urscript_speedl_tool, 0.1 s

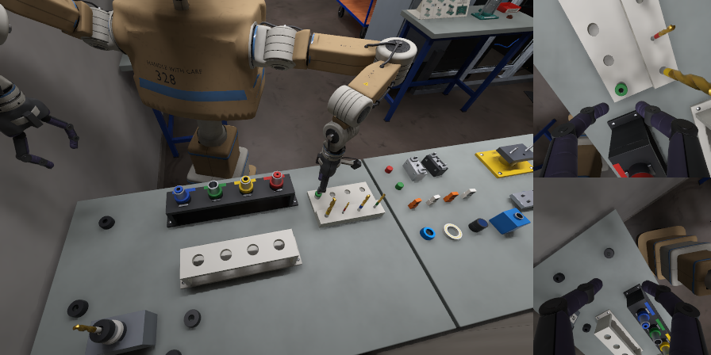R -500 447 394, 0 100 0, 39 0 92, 52, tips 0 -35 146, 0 34 146. L 191 638 447, -1 100 1, -20 0 -98, 35, tips 0 26 146, 0 -25 146. Base. Camera 738, 2 81 59, 100 -2 0

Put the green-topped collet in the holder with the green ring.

speedl(in_tool([0.000, 0.000, 0.000, 0.00, 0.00, 0.00]), a=5) # right
rq_move(149) # right
set_thumb([0.000, 0.000, 0.000]) # right
set_index([0.000, 0.000, 0.000]) # right
speedl(in_tool([0.003, -0.001, 0.075, 0.01, -0.01, -0.06]), a=5) # left
rq_move(184) # left
set_thumb([0.000, 0.000, 0.000]) # left
set_index([0.000, 0.000, 0.000]) # left
set_base([0.000, 0.000, 0.00])
